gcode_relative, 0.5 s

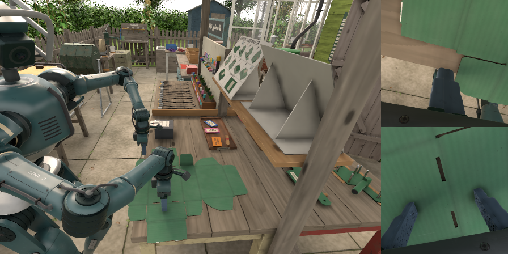R 484 -100 15, 0 0 -100, 1 -100 0, 80. L 379 194 31, 0 -1 -100, 3 -100 1, 0. Base. Camera 498 -664 648, 11 87 -48, 99 -10 5

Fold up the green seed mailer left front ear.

T1 G91 G1 X0.0 Y0.0 Z0.0 A0.0 B0.0 C0.0 S80.0
T2 G91 G1 X1.7 Y1.0 Z-1.9 A0.0 B0.0 C0.0 S0.4
